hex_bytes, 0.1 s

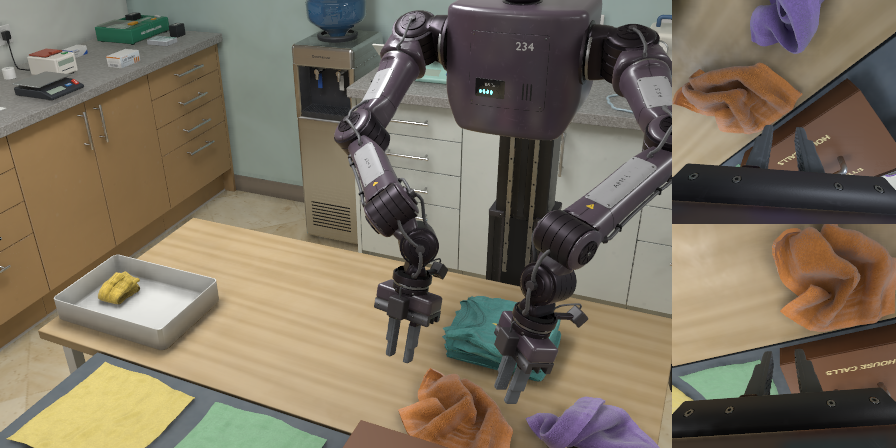R 72 839 1057, -18 95 -24, 80 0 -60, 26. L 242 834 939, -26 96 -8, 25 -1 -97, 26. Base. Camera 985, -2 47 88, 100 5 0

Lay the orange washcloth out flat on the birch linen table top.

8038208018017EE80BC3B7DF8148167E17E8790C2A800800800
